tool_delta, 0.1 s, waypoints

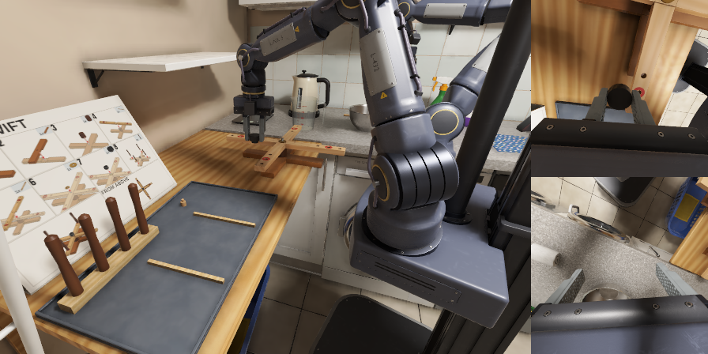R 455 145 1000, 0 100 0, -99 0 -15, 110. L -35 266 774, 0 100 0, 96 0 -26, 35. Base. Camera 401, 0 46 89, 100 1 0

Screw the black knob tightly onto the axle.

R500500500500501500500 L562534504500500466491 B500500500
